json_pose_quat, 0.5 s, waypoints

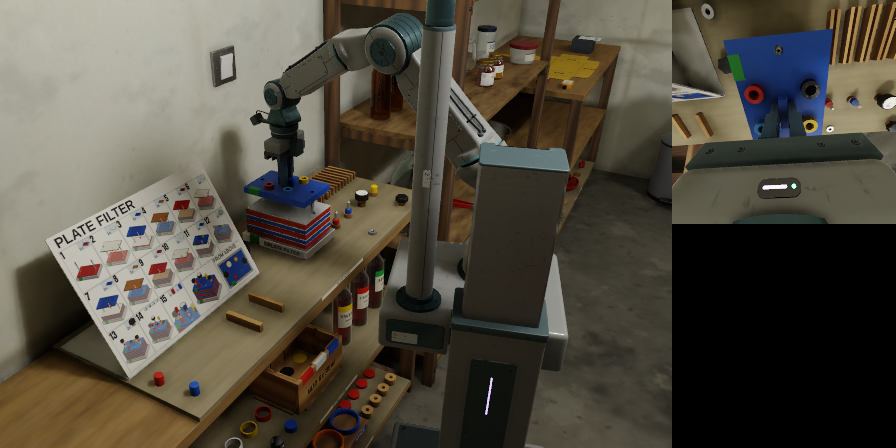R 260 525 185, 0 0 -100, 96 -28 0, 11. Base. Camera -1087 78 833, 85 20 -48, 23 -97 0
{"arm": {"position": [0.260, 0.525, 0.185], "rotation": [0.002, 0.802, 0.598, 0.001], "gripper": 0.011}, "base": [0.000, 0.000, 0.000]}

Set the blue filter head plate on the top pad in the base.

{"arm": {"position": [0.259, 0.525, 0.151], "gripper": 0.000}}
